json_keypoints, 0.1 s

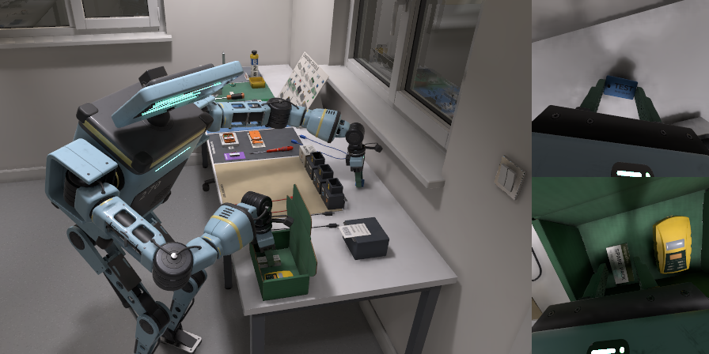R 490 34 782, 15 13 -98, 63 -78 -1, 46. L 598 624 772, 19 4 -98, 22 -98 0, 53. Base. Camera 973 -936 1746, -39 76 -53, 89 46 1
{"right": {"points": [472.2, 18.5, 900.0, 468.9, 60.1, 782.7, 510.5, 8.7, 781.9]}, "left": {"points": [575.8, 618.5, 890.0, 606.5, 587.9, 772.3, 590.5, 659.3, 772.3]}, "base": [0.0, 0.0, 0.000]}

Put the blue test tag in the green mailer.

{"right": {"points": [472.5, 17.6, 940.0, 469.1, 59.1, 822.7, 510.7, 7.7, 821.9]}, "left": {"points": [578.0, 606.7, 915.0, 608.2, 578.6, 797.3, 593.3, 645.1, 797.3]}, "base": [-0.1, 0.1, 0.000]}
